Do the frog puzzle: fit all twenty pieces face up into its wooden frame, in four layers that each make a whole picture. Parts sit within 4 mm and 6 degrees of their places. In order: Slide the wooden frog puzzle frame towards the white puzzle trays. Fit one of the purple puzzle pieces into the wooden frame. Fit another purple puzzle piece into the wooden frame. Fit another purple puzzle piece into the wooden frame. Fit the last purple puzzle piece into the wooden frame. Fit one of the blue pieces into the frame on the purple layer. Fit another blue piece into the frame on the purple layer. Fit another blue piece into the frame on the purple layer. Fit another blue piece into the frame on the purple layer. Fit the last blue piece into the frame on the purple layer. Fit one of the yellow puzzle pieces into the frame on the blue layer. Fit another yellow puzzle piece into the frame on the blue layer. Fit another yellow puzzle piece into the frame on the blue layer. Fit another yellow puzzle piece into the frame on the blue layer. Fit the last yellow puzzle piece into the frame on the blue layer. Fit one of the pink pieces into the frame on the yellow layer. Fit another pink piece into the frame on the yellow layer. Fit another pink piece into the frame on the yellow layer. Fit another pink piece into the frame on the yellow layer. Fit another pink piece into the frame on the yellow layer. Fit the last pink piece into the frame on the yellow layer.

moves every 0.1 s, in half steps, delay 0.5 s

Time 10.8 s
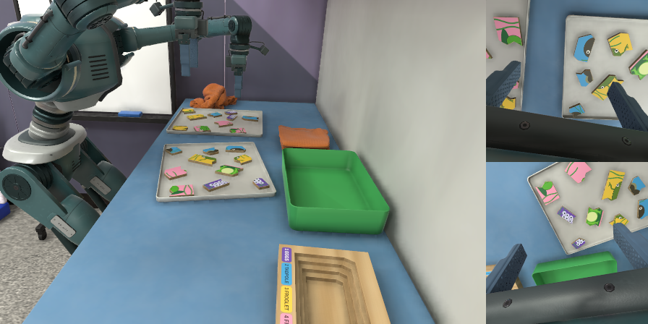C525 R467544482500600500504500600110e432502417 L499575558500600500496500400110e451530615

hold
B501498501
B502493504
B504486507
B507479511
B509474514
B511470516
B511467517
B512465518
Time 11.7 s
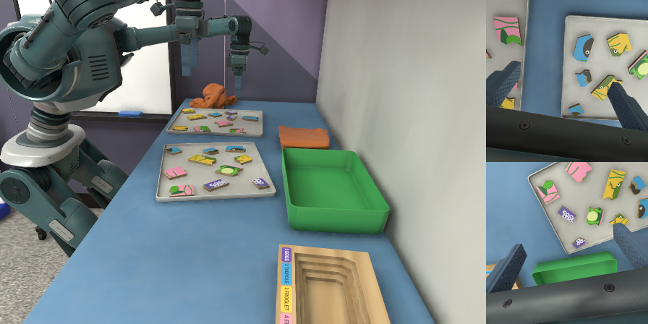C525 R468544481500600500503500600110e434502415 L499575557500600500497500400110e450530613

B512466518
B511468517
B510471515
B508476513
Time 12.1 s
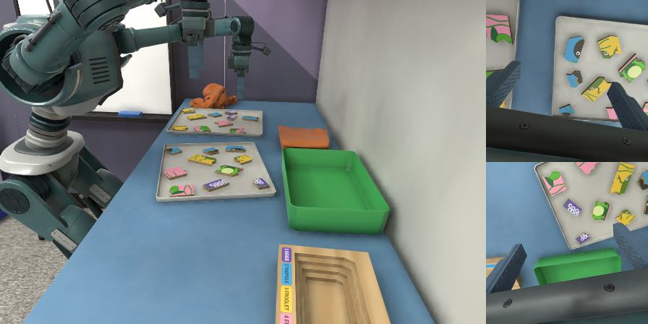C525 R473544473500600500498500600110e442502405 L501575550500600500502500400110e450530604

B506482510
B504489506
B502495502
hold
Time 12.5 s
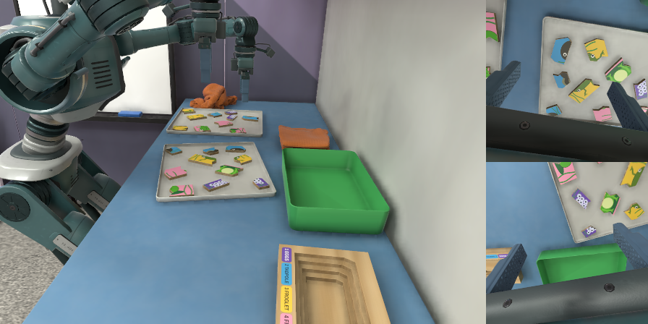C525 R480544464500600500493500600110e452502395 L504575543500600500507500400110e450530594

hold
R505496488500506500460 L499492511500502500462
R512494473500514500460 L497488524
R522506451500528500462 L495492548500504500500
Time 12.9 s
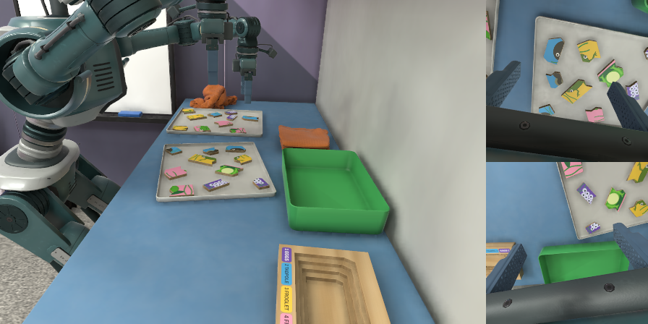C525 R482544460500600500491500600110e456502391 L505575540500600500509500400110e450530590

R532526431500540500500 L491504570500508500500
R541544411500550500500 L490516592500512500500
R544554402500554500500e469534445 L487526603500512500500
R543562400500556500500e468534447 L488532611500512500500
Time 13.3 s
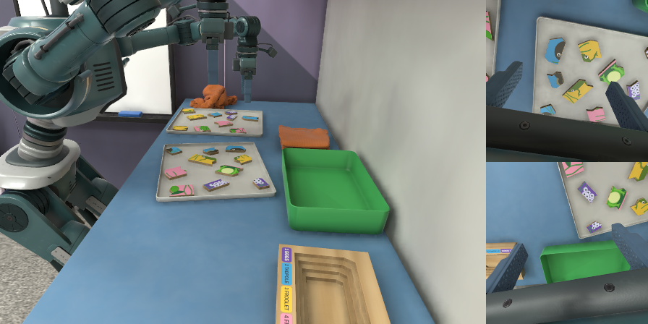C525 R483544458500600500496500600098e455503390 L505574543500600500508500400097e449529592

R545564399498556501500 L488536611500514500500
R546566401498556501500 L487538609500514500500
R544568402499556498500 L489540609502512499500e455510529
R543568404499554498500e478532471 L489542609502512499500
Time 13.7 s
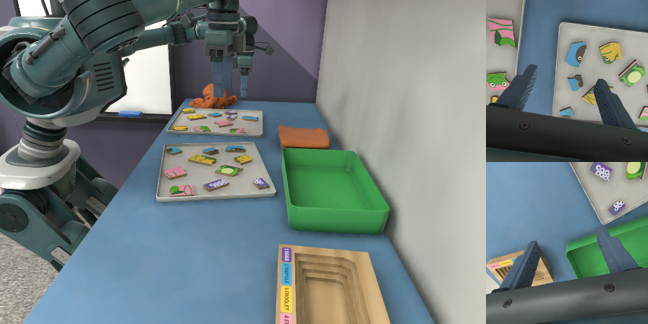C525 R491552441499600500530500596069e450509379 L502577560500600500501499400072e440532601

R543568404498554501500 L488542607500512500500
R543570404498554501500 L486546607501512502500
R541576405499552498500 L486550607501512502500
R541574407499552498500 L490550604500512500500
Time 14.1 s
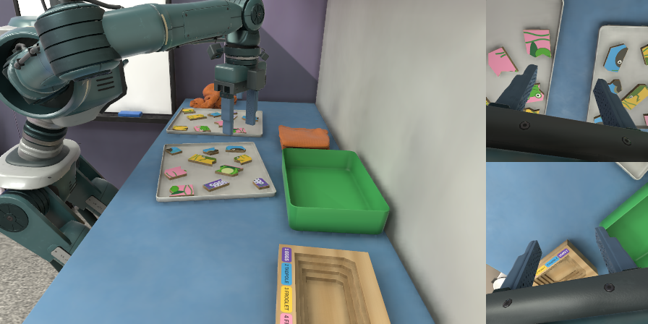C525 R501566420499600500566500575069e445518370 L500585584500600500491500400072e429535609

R542574409497552499500 L490552604500512500500
R543578411497550499500 L489556602502512499500
R539580414499548498500 L490558598502512499500
R534574424500542500500e525526517 L489556583500510500500
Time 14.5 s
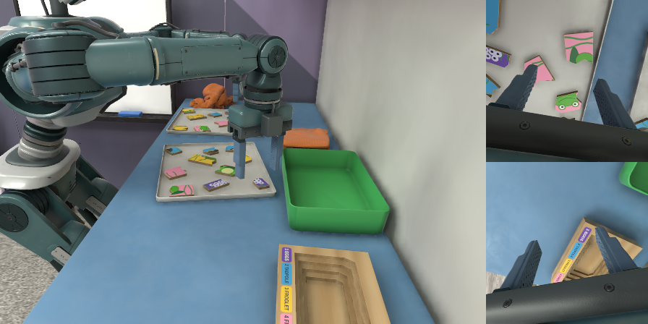C525 R510581399499600500590501544069e443524366 L497595607500600500482499402072e422538613

R529566440500534500500e526520521 L492550566500508500500
R521552462499522498500 L497542543500506500500
R512536479499512498500 L499530523
R506520492 L499516509
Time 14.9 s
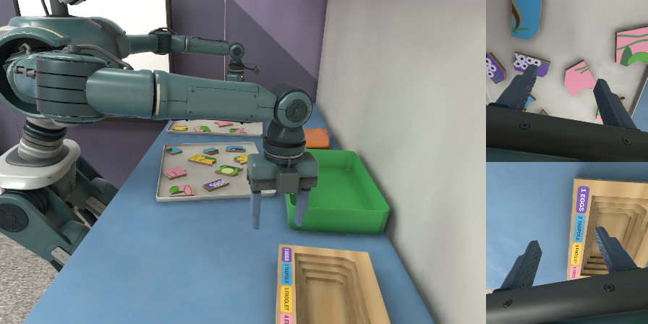C525 R518597380499600500600501508069e446531367 L494606629500600500474500403072e421542613

L501506502
hold
hold
hold
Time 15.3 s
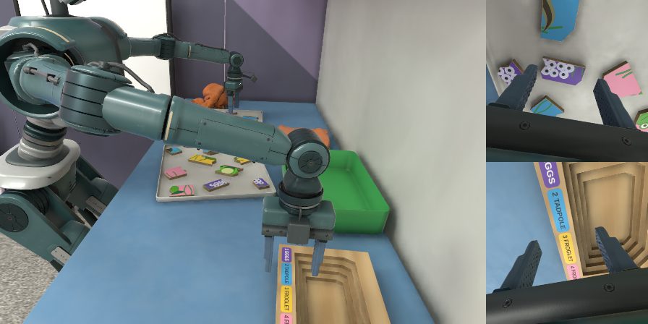C525 R523609370499600500599501490069e450535371 L493615639499600500470500405072e425546611

hold
R503514501500502500500
R504528501
R504538501
R502538499
R500538500
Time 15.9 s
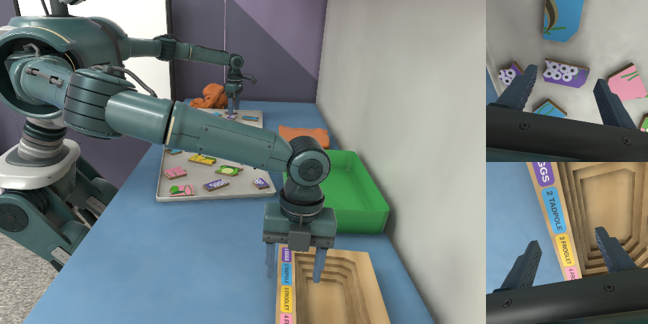C525 R523610370500600500599500489069e451535371 L493616640500600500470500405072e425546611

R500534500
R500526500
R500518500
R500510500
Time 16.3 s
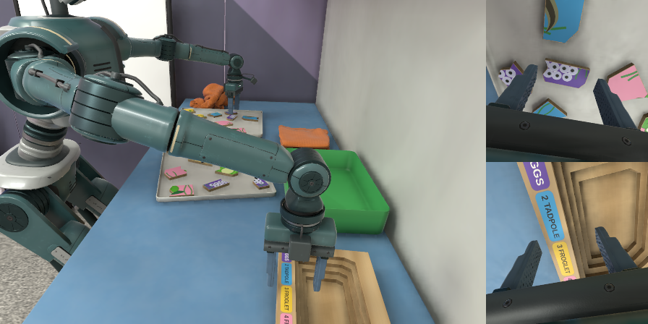C525 R524617370499600500599501489069e452538373 L493616640500600500470500405072e425546611

R500504500
hold
R500500500500500500470
hold
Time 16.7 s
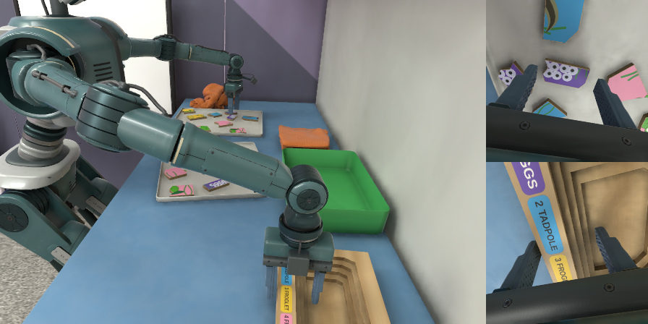C525 R524622370499600500599501489069e453541374 L493616640500600500470500405072e425546611

hold
hold
hold
hold
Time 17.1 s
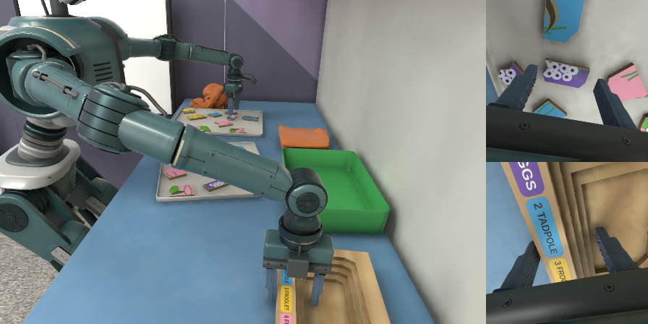C525 R524623370500600500599500489063e454542374 L493616640500600500470500405072e425546611

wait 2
R500492500
R498482501
R494472502
R489466504
R477468505501498497500
R462470506
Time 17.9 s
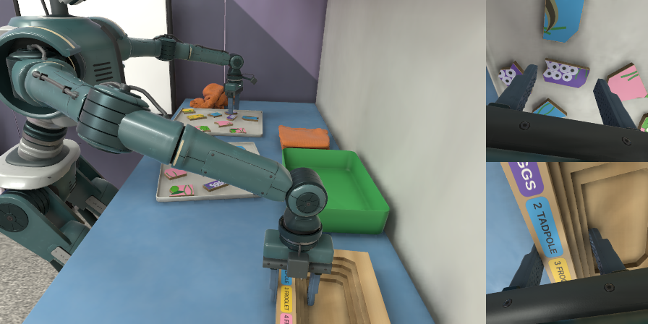C525 R524623370500600500599500489054e453541374 L493616640500600500470500405072e425546611

R451474512499496498500
R437480518499494498500
R423488529499492498500
R416494538500492500500
